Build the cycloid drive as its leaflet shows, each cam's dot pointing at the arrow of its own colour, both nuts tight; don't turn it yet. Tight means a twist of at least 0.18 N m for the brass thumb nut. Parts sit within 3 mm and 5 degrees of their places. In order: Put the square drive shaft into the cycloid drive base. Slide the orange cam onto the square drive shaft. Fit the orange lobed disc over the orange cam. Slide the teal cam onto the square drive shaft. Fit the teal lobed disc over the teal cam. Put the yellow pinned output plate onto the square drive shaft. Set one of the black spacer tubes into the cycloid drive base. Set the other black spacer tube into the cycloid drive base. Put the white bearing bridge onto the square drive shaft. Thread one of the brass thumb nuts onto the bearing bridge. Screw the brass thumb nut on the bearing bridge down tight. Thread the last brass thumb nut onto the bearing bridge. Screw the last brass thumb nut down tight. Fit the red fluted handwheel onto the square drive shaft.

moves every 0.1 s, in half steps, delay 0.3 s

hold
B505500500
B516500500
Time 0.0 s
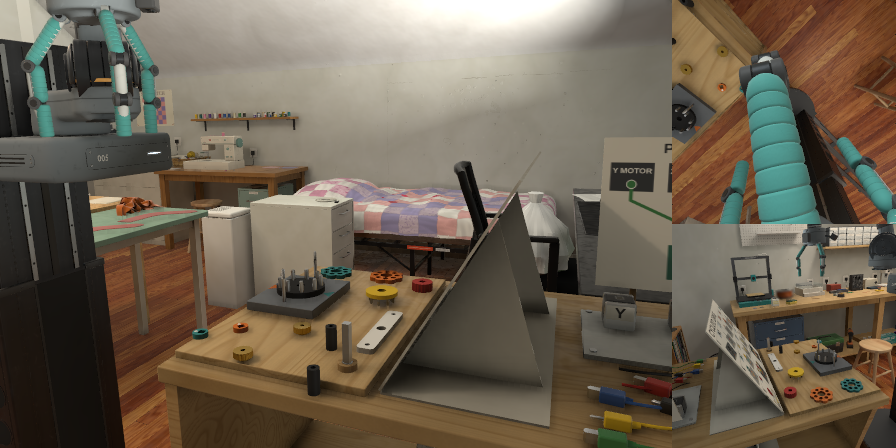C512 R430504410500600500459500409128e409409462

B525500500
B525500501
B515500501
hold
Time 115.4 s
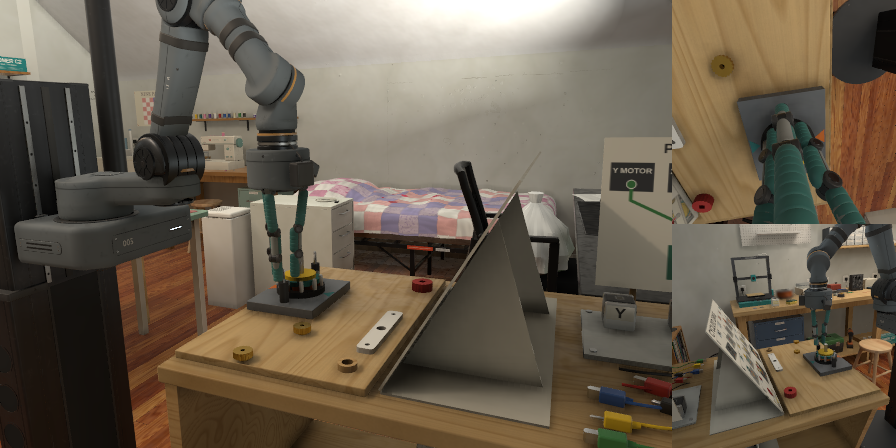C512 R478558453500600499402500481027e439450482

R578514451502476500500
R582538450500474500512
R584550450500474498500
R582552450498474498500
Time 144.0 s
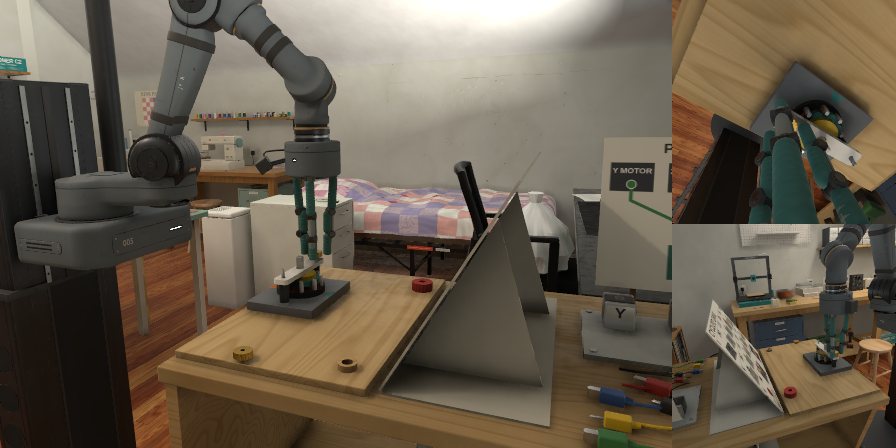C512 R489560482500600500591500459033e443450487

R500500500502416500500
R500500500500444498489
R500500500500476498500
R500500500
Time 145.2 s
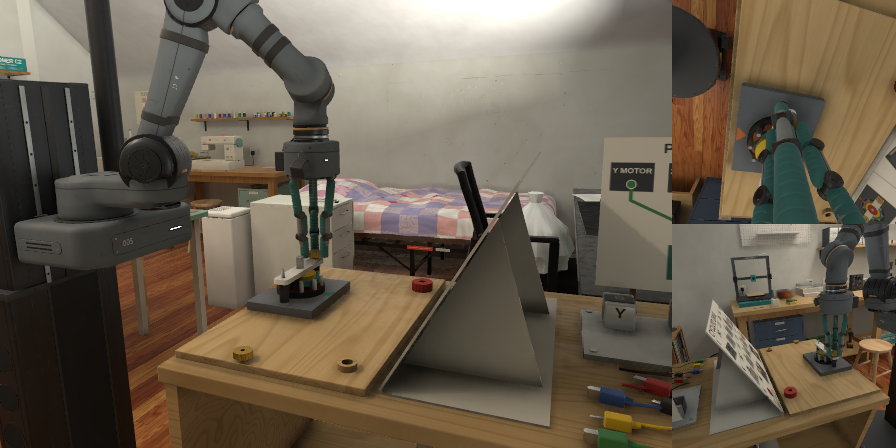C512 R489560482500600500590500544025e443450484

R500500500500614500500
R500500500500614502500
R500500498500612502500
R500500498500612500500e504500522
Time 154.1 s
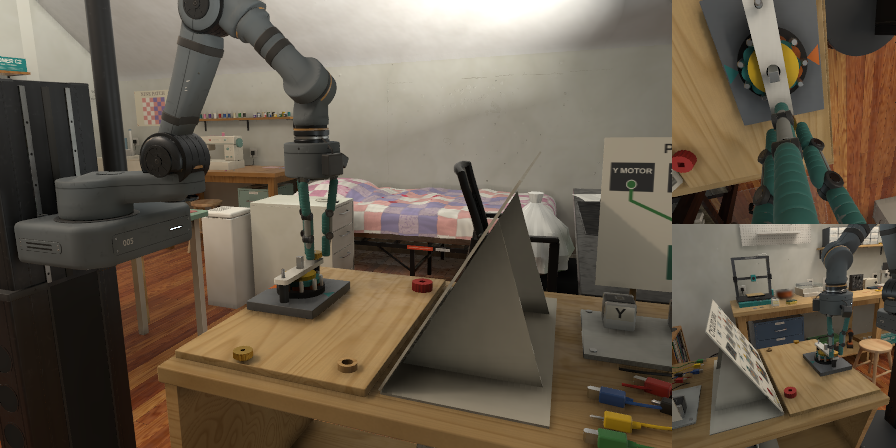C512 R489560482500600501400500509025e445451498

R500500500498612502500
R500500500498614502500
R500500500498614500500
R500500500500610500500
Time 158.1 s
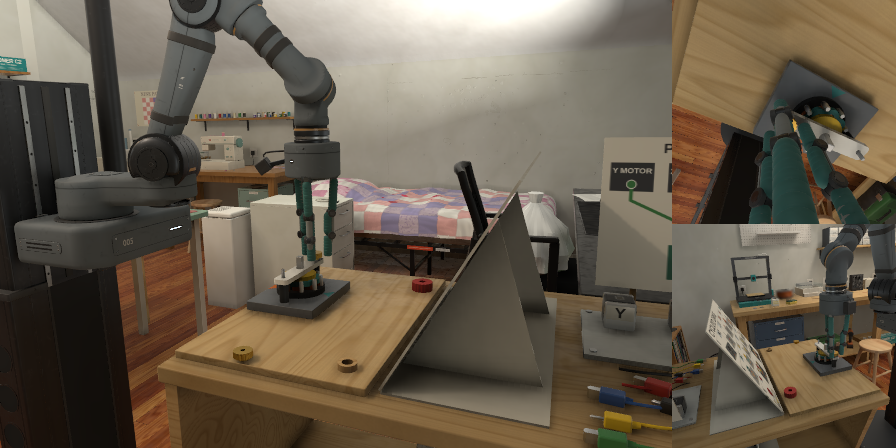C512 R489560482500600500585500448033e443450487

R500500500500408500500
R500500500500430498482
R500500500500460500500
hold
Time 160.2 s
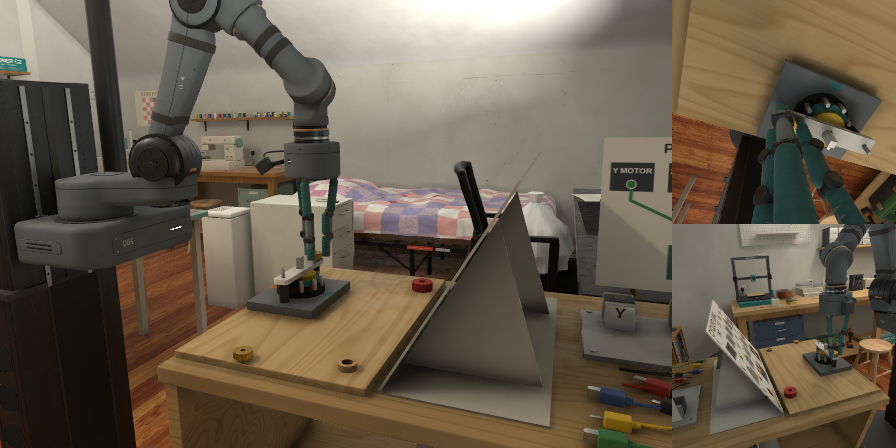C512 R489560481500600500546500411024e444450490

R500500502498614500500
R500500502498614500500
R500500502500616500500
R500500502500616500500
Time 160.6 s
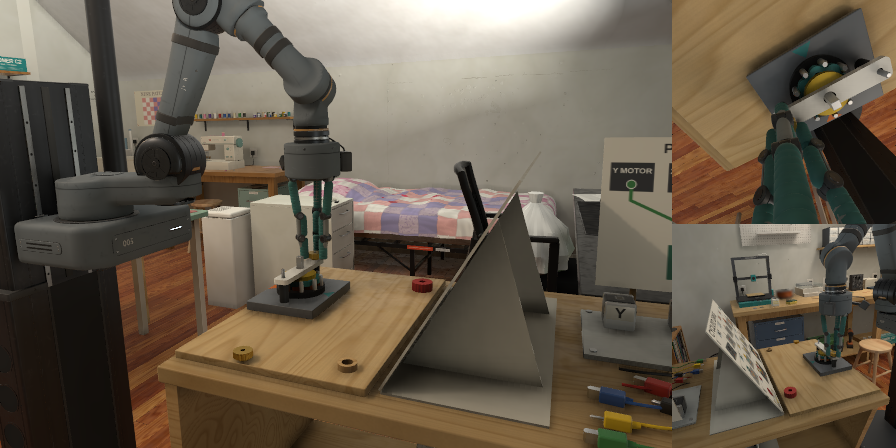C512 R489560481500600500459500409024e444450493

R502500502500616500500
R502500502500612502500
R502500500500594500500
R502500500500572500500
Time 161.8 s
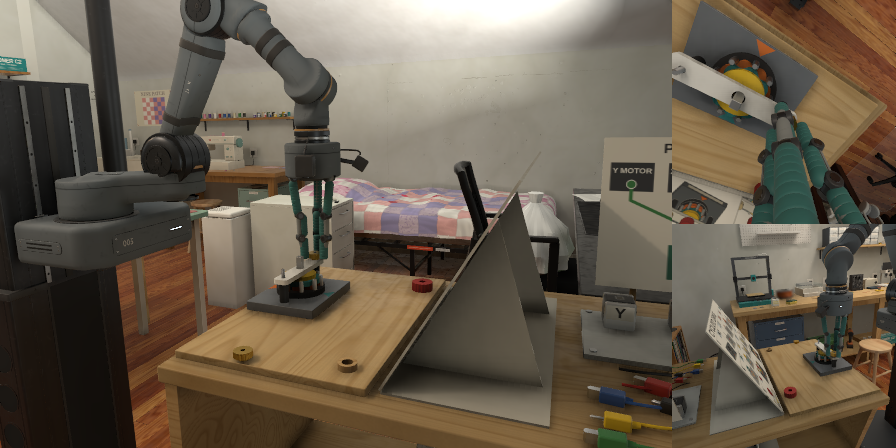C512 R489561481500600500432500573025e445452499

R502500500500538500500
R502500498500516500500
hold
hold
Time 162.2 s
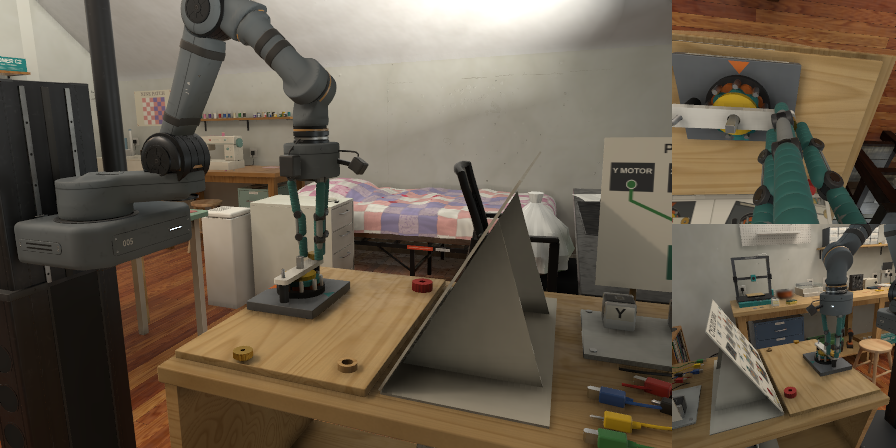C512 R489561482500600500467500594025e445452500

R500500500500502500510
R500500500500502500507
hold
R500500500
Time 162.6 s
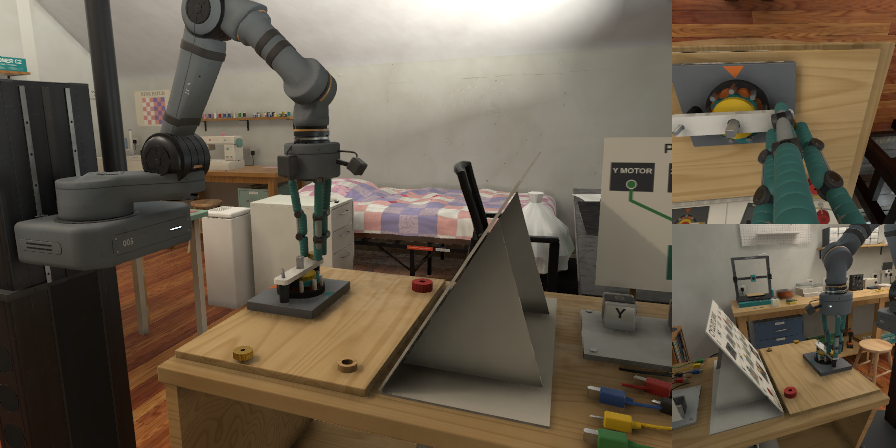C512 R489561482500600500470500596025e446452500

hold
hold
R500494500
R500486500
R500480498500498500500
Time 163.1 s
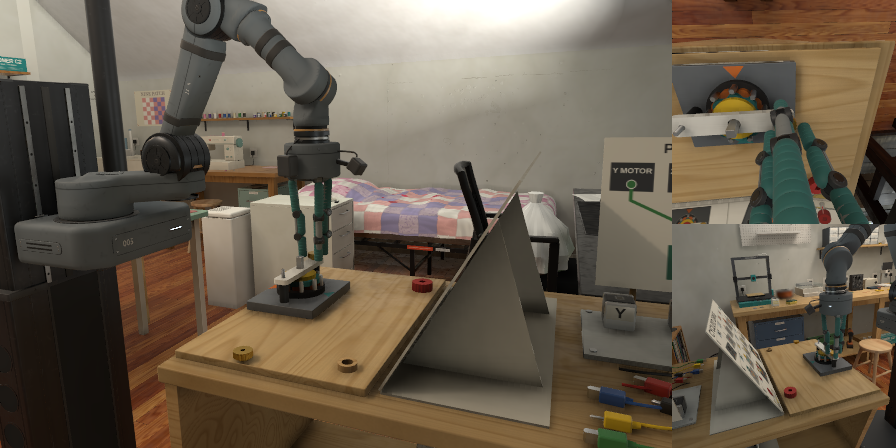C512 R489561482500600500471500596032e446452500

R498476494500494500500
R495476482500486500500
R490478469500476500500
R483486451500462500500
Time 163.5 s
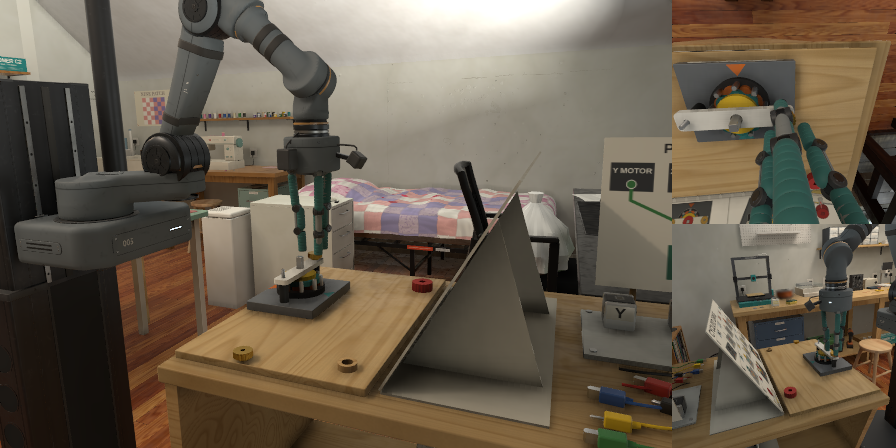C512 R489556481500600500469500595032e443451501

R479494434500452500503
R475500422502442500500
R472500414500432500503
R468504408500428500500
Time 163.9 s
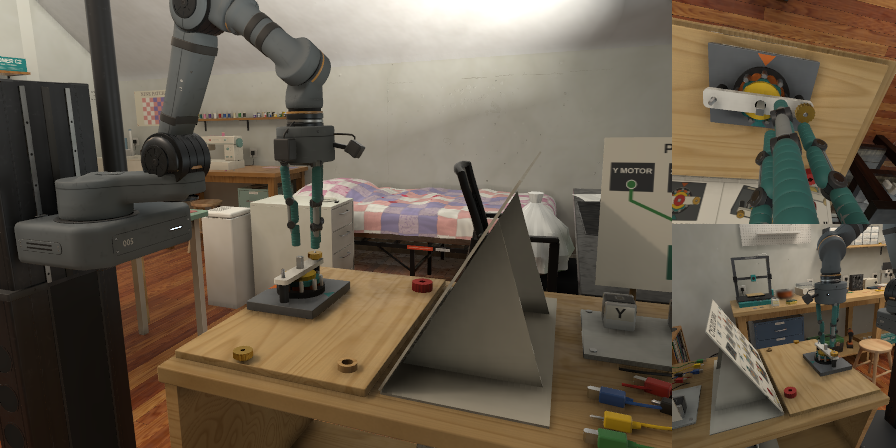C512 R486553471500600500445500583033e441450495

R469508406500426500500
R471514404500426500500
R471522406500428500500
R470528408500428500500e505512434
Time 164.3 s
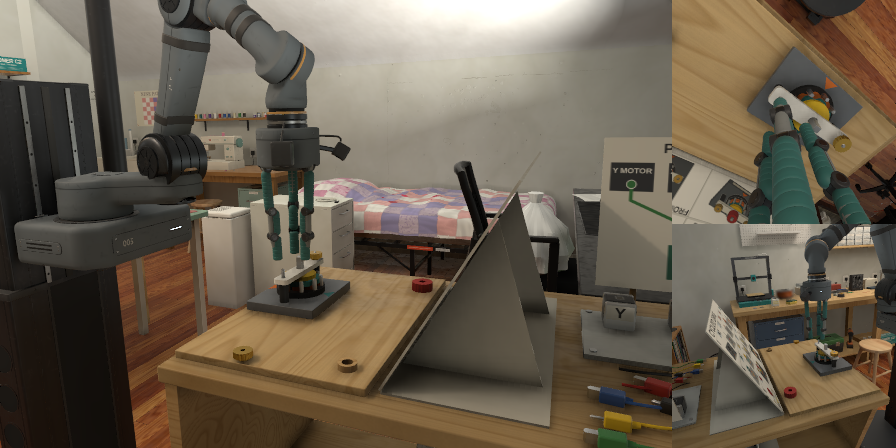C512 R479554451500600500410500543036e439450482

R470532408498428498500
R470534412498432498500
R474532418498436500500
R479530430498446500500
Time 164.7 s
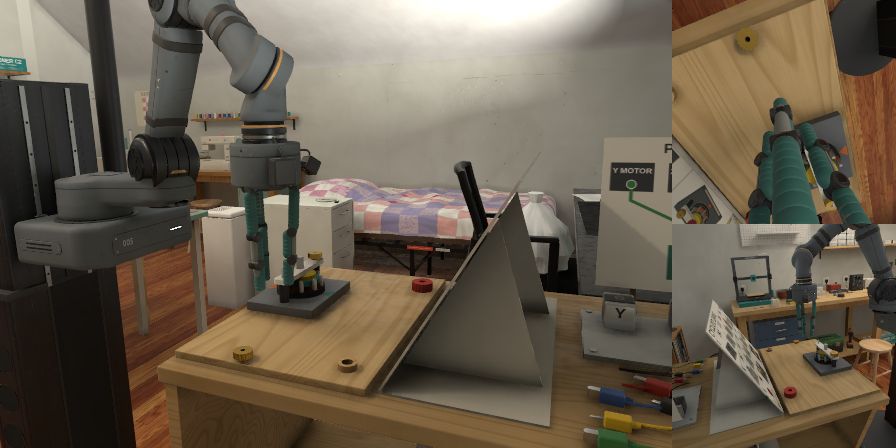C512 R473560430500600501401500489036e440453466

R484526449500458500500
R488518465500472498500
R493512479498484498500
R497506492
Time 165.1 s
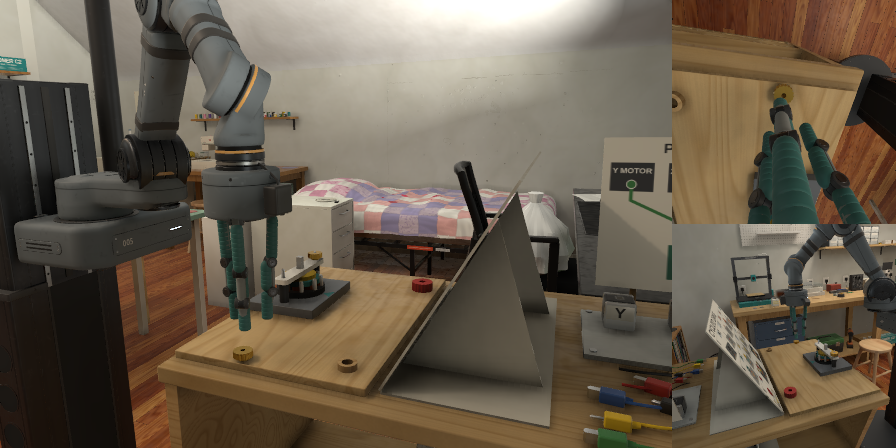C512 R468567414499600501414500449036e440457452

hold
hold
R500498500500494500500
R500500500500486500500
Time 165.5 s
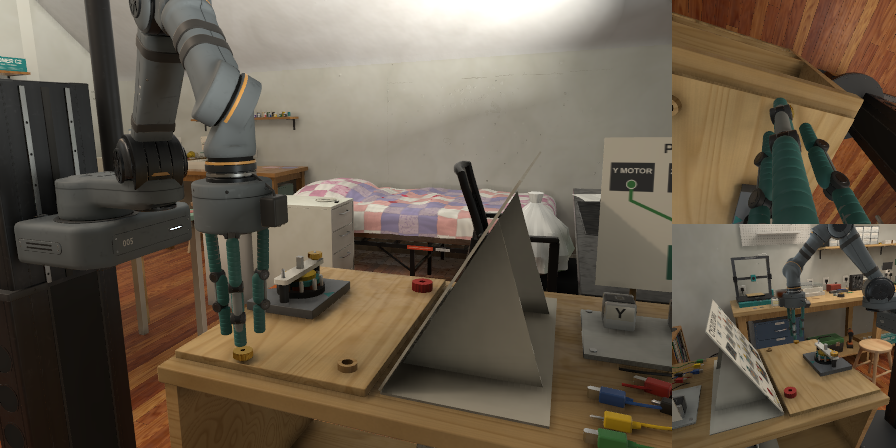C512 R467568412500600500418500443036e440458450

R500500500500474500500
R500500500500462500500
R500500500500450500500
R500502500500444500500
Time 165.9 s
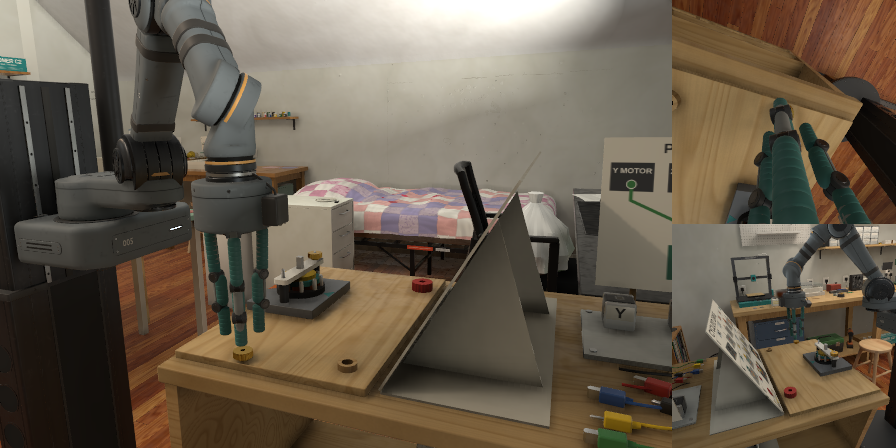C512 R467568412500600500425500434036e440458449

R500502498500442500500
R500502498500440500500
R500500498500440500500
R500500500500442500500
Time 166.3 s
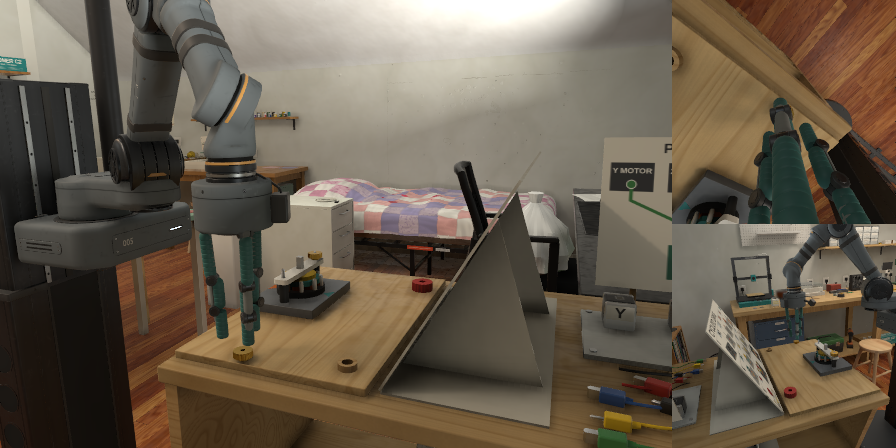C512 R467569412500600500457500410036e439457448

R498502500500450500500
R500502500500458500500
R500500500500470500500
R500500500500482500500
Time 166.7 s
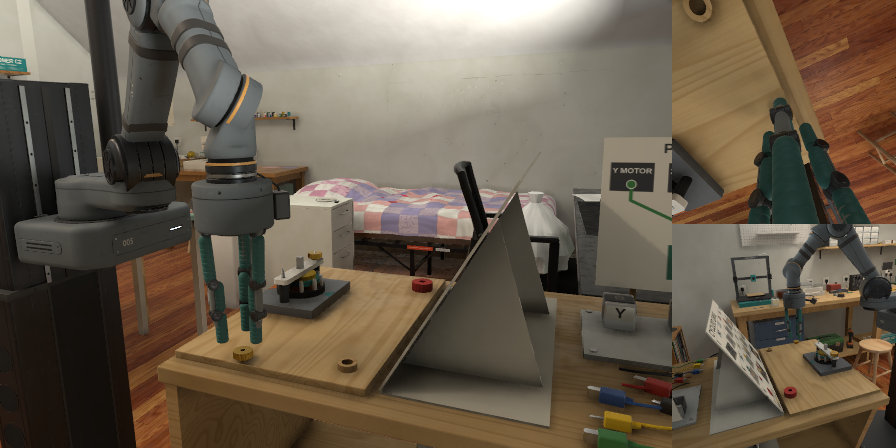C512 R466569411500600500500500400036e438457447

R500500500502492500500
hold
R500500500500500500500
hold
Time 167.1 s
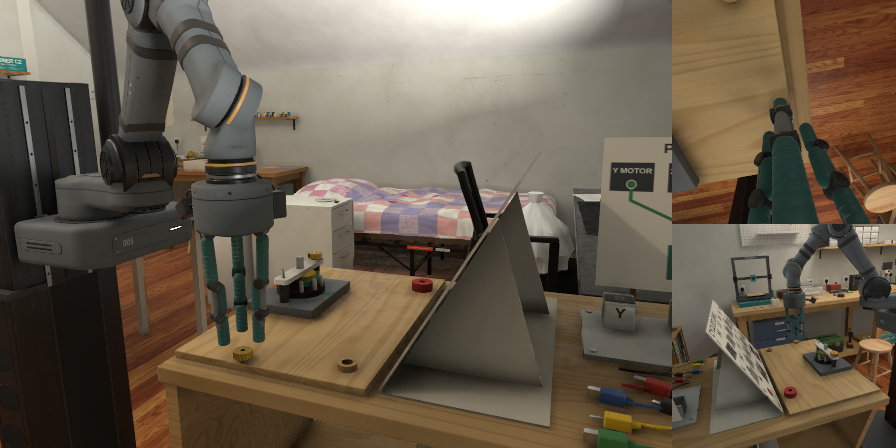C512 R466569411500600500516500401036e438457446

hold
R500504500
R500510500
R500516502
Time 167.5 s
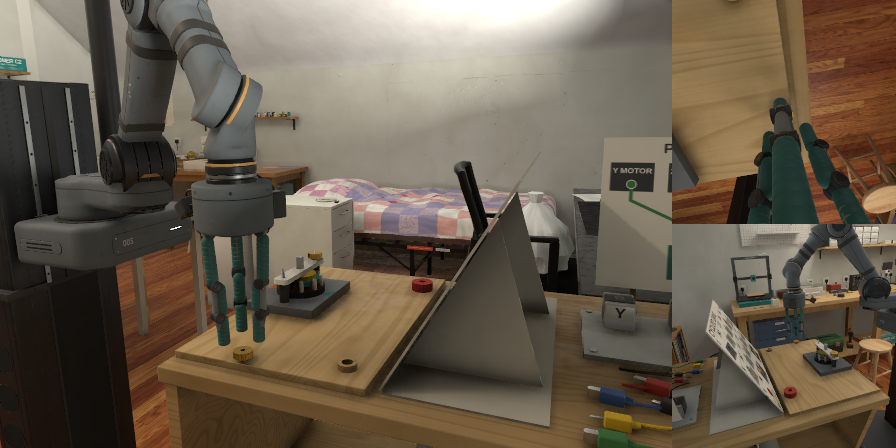C512 R466569411500600500516500401036e438457447

R500518502
R500520500
R500520500
R500516500
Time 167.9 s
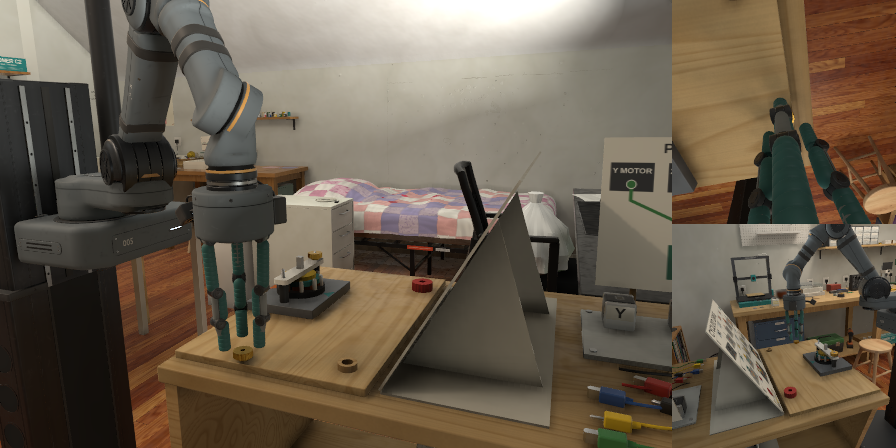C512 R466572412500600500516500401036e439458445

R500510500
hold
R500502500
hold
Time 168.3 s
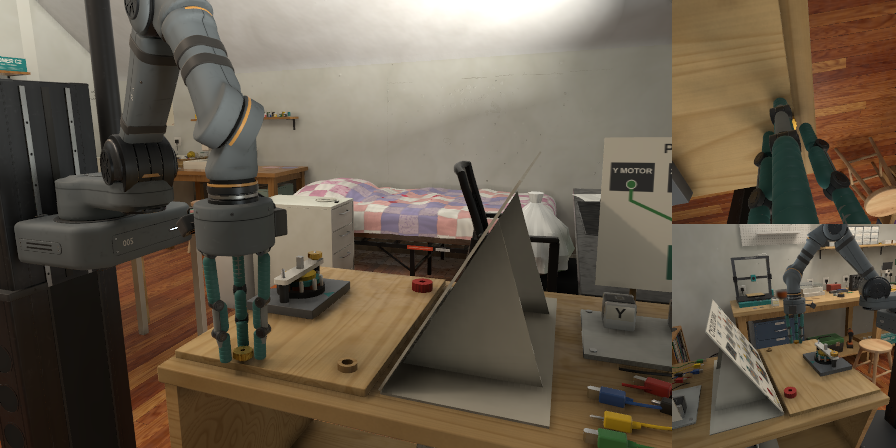C512 R466575412500600500516500401036e441460444

R500500500
R500498500500500500486
hold
hold
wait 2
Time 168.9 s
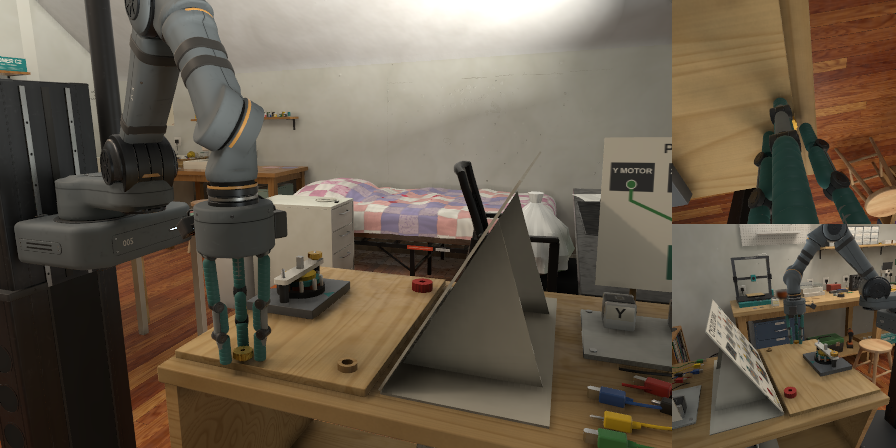C512 R466576412500600500516500401034e440460444

hold
R500500500500500500495
hold
hold
hold
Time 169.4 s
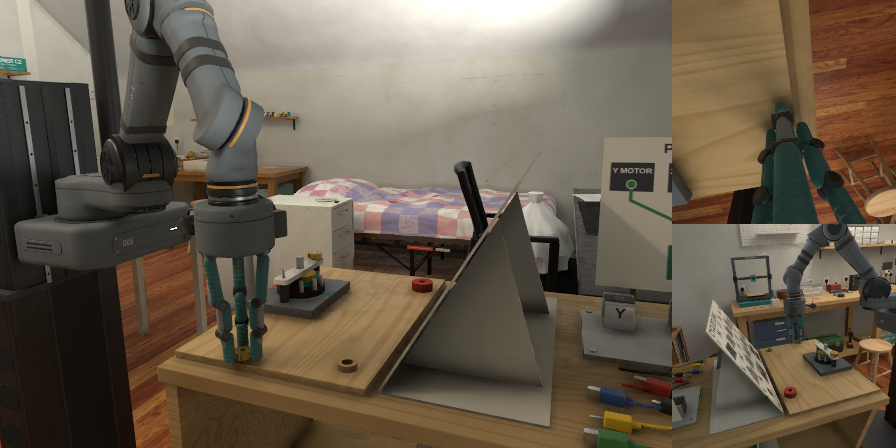C512 R466575412500600500516500401025e441460444

hold
R500490502500498500500
R502478506500496500500
R505464520500486500500
R509452537500472500500
R514442557500458500500
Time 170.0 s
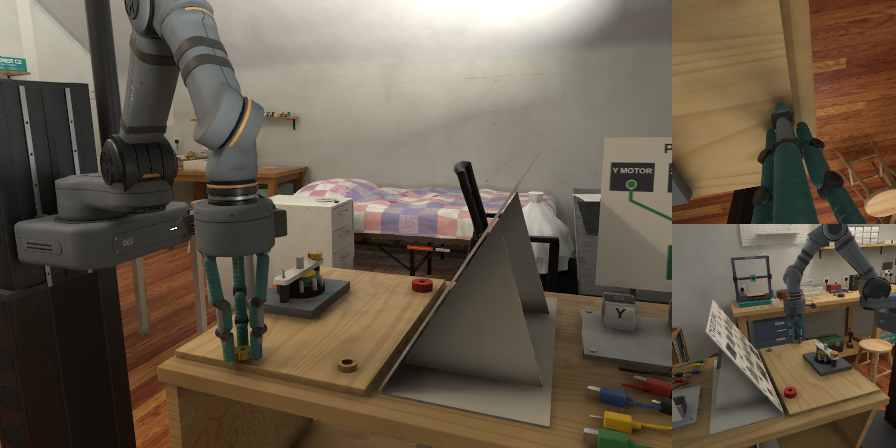C512 R467574412500600500517500401025e440458445

R517440573500448500500
R520446584502442500500
R522456586502438502500
R520472586502438502500
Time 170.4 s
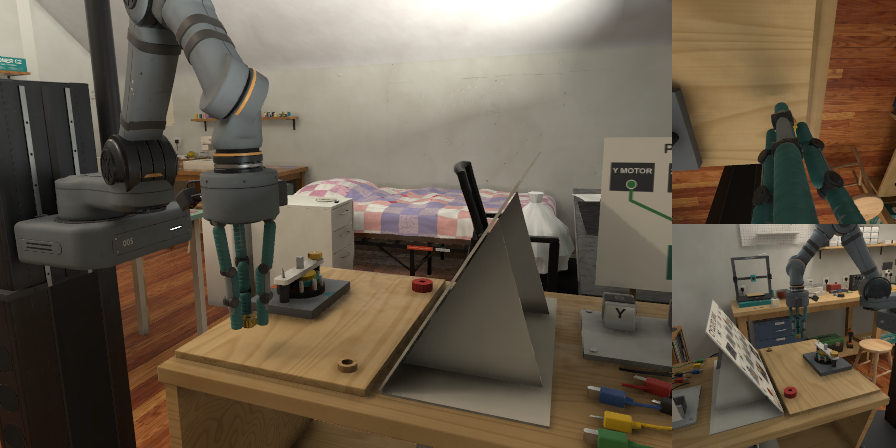C512 R469563421501600499541499409025e435452458

R520488586502440500500
R519498578502444500500
R517504567502452500500
R513506547500466500500
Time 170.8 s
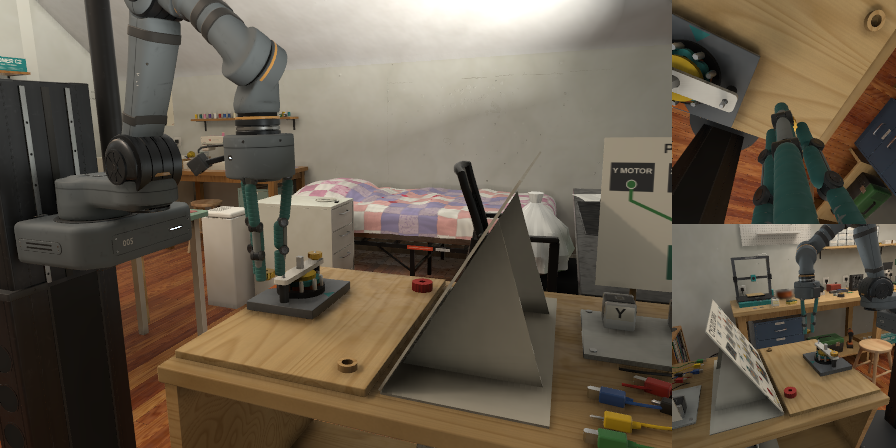C512 R473554440501600499578499437025e431449470

R508506529500480498500
R501504512502490498500
hold
hold
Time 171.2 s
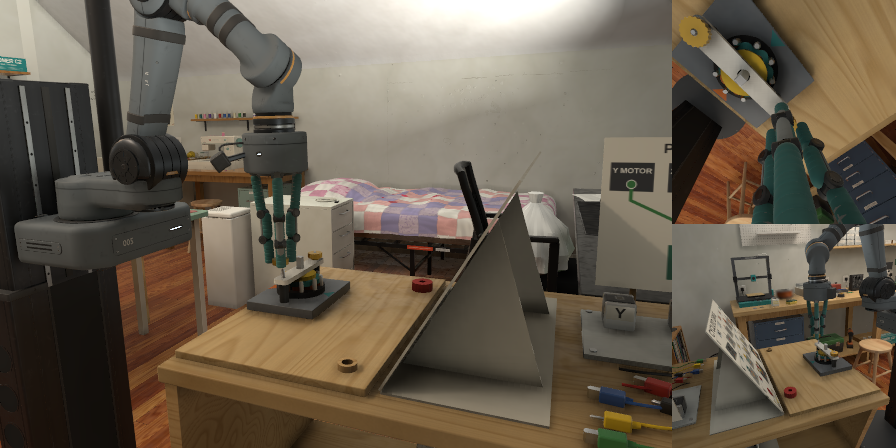C512 R477555453501600499594499465025e432448474

hold
hold
R502502500
R502506500500500502500
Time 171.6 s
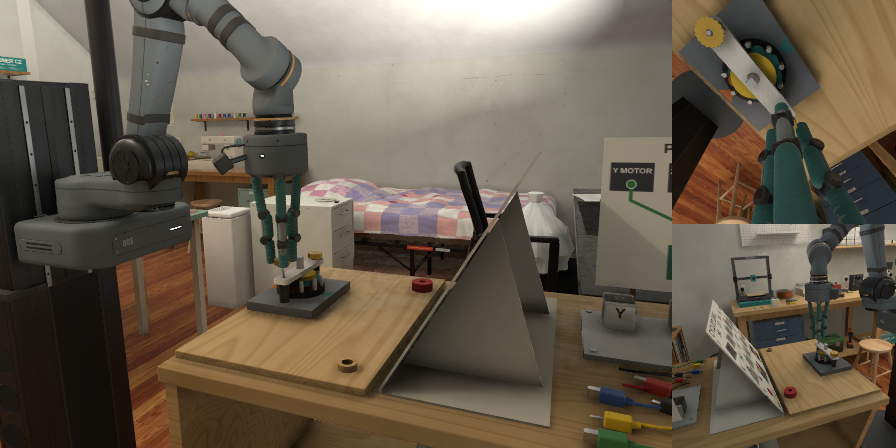C512 R477556454501600500595499467025e432448474

R500510500
R500512500
R500512500
R500512500
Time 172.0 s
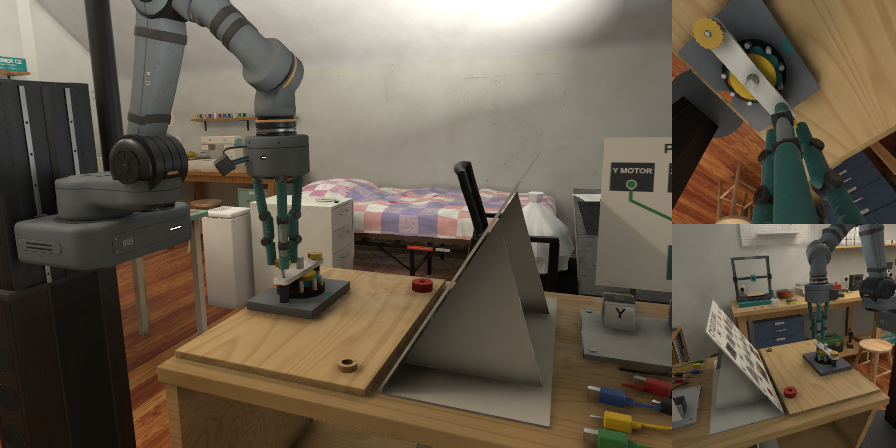C512 R477557454500600500595500467025e433449474

R500510500
R500508500
hold
hold
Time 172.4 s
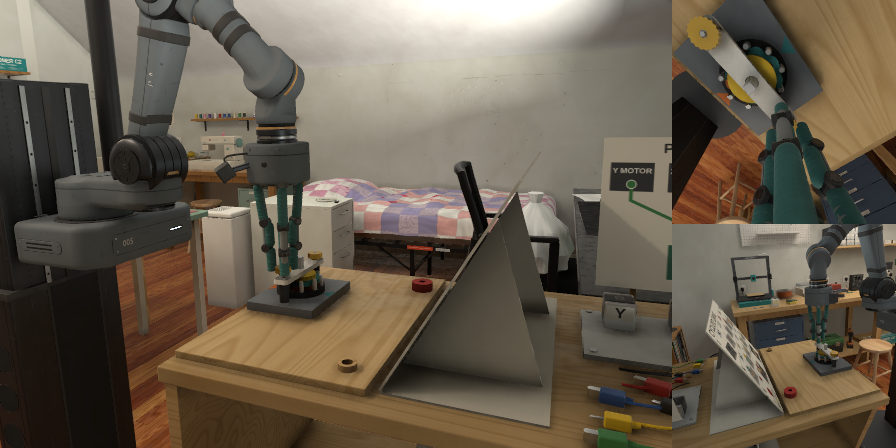C512 R477559454500600500595500467025e435449473

R502504500500528500500
R502504500500560500500
R502504500500586500500
R502504500500606500500
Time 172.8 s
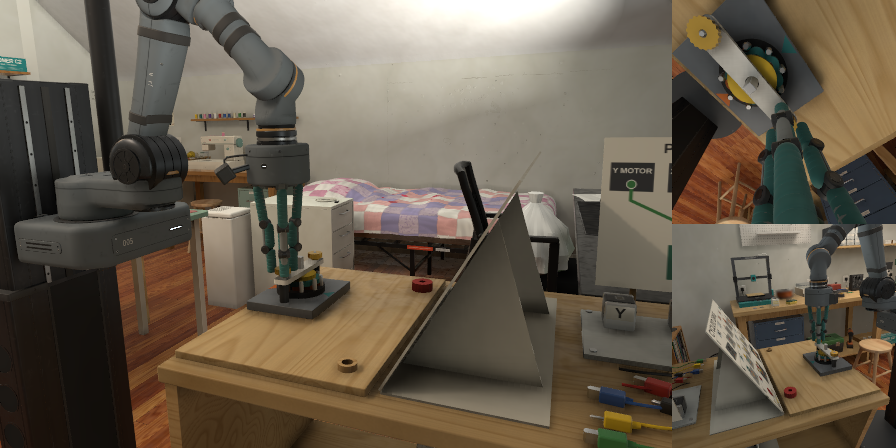C512 R477560454500600500591500459025e435449473

R500504500500614500500
R500504498500614500500e513502519
R500504498500614500500
R500504500500612500500
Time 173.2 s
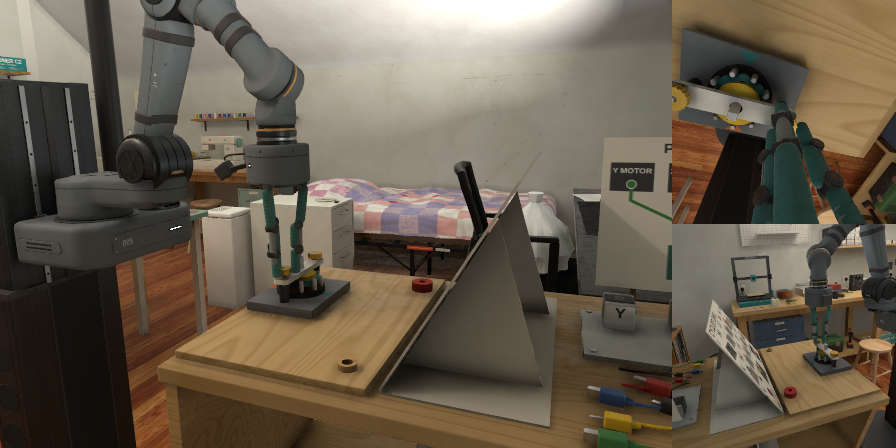C512 R477560454501600500539500408025e436449476

R500504500500614500500
R500504500500614500500
R500504500500614500500
R500504500502614500500
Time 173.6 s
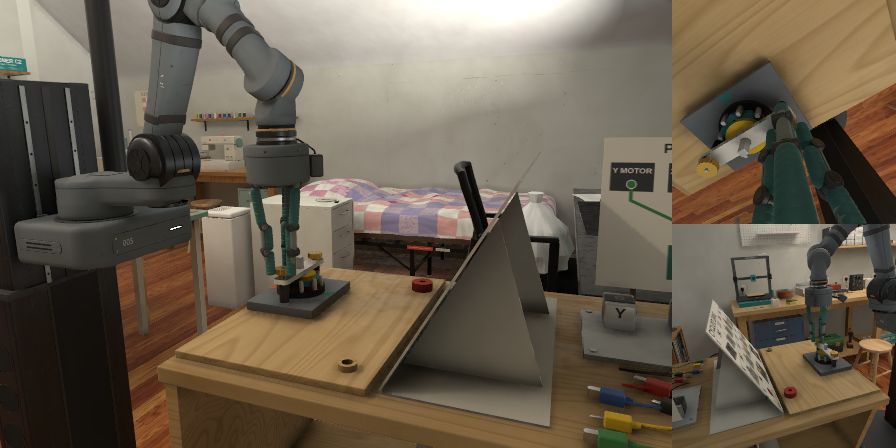C512 R477560454500600500456500410025e438449480

R500504500502614500500
R500504500500614500500
R500504500500614500500
R500504500500614500500
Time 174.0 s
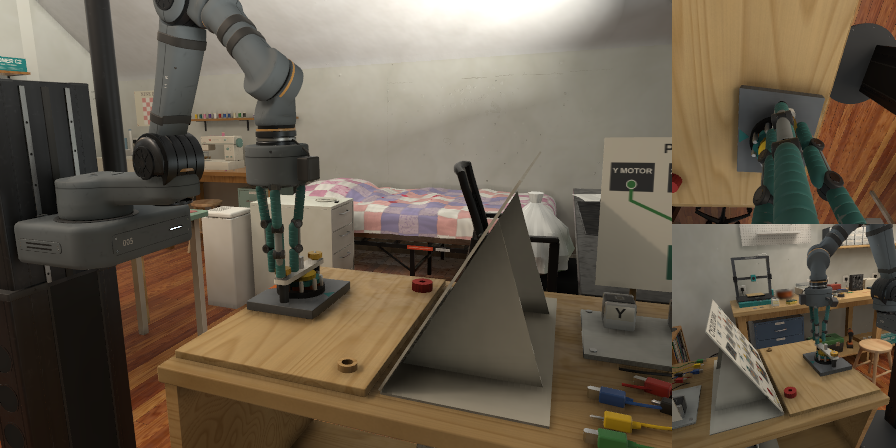C512 R477560454500600501403501475025e439450482

R500504500500614502500
R500504502500614502500
R502504502500614500500
R502504502500614500500
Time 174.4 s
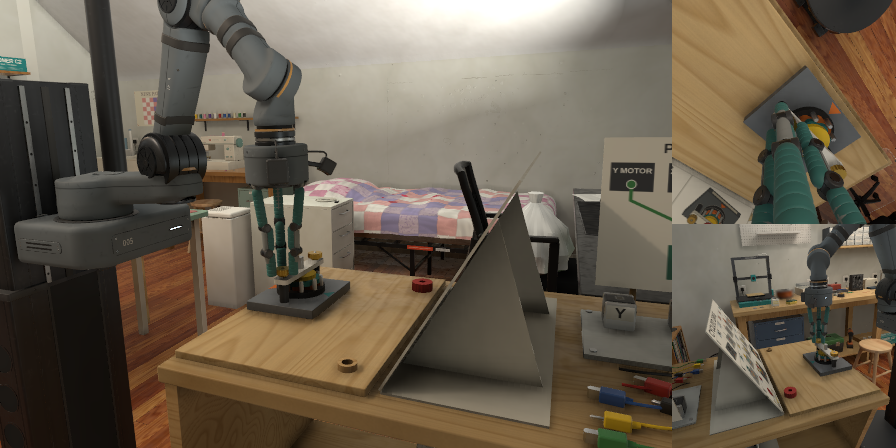C512 R477560454501600500418500558025e440451484

R502504502500614500500
R502504500500610500500
R502504500502594500500
R502504500502572500500
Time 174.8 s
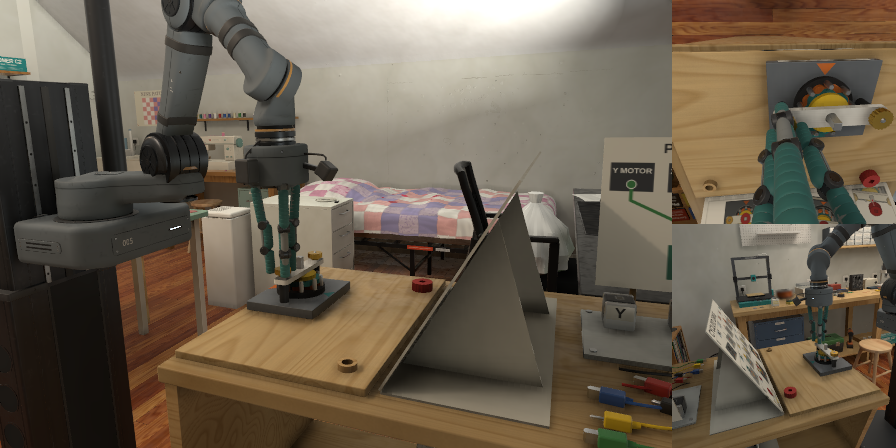C512 R477560454501600500491500600025e441451487

R502504500500540500500
R502504500500514500500
hold
hold
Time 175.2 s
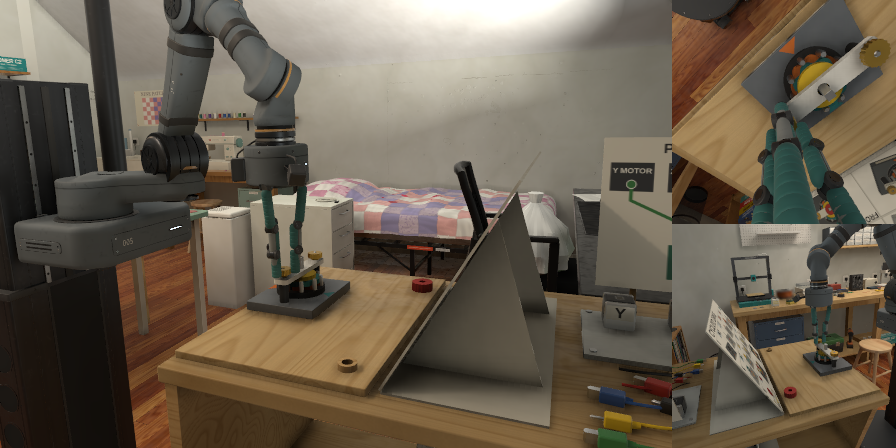C512 R477560454501600500543500590025e441452488

R502504500500500500510
R502504500500500500508
hold
hold
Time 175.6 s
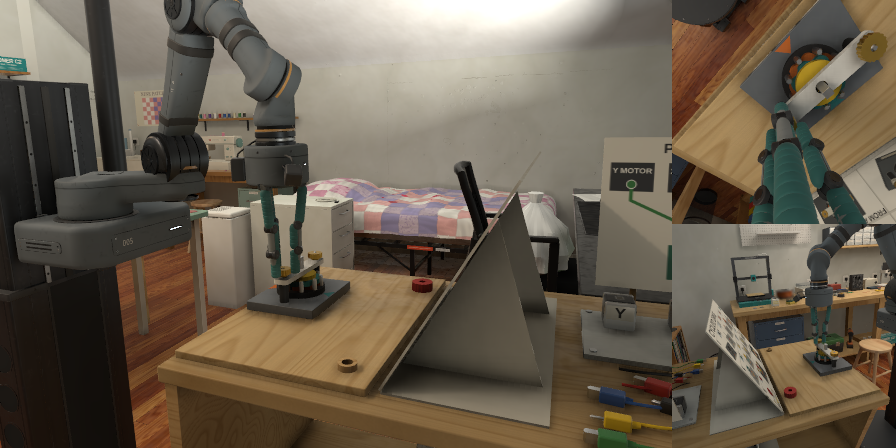C512 R477560454501600500544500590026e441452488

R498498500500484500500
R500498500500456500500
R500500500500428500500
R500500500500404500500
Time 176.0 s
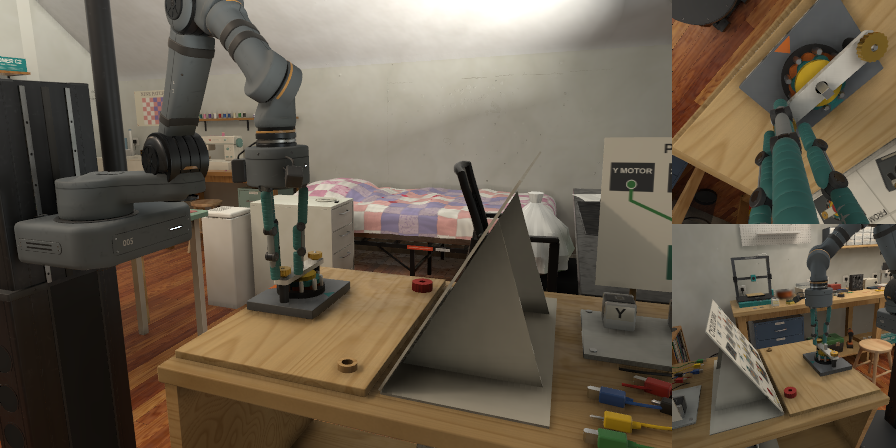C512 R477560454501600500540500592033e441452487

R500500500500390500500
R500500500500386500500
R500500500500386500500
R500500500500386500500
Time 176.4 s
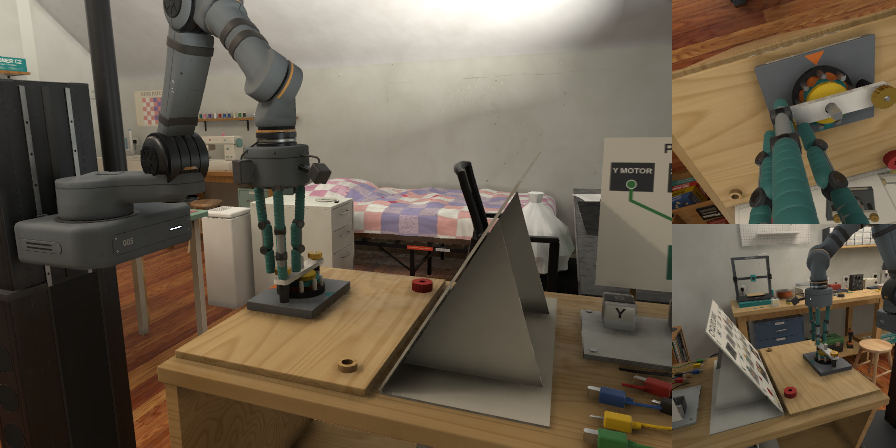C512 R477560454500600500473500596033e441451486

R500500500500386498500
R500500500500386498500
R500500498500386500500
R500500500500386500500
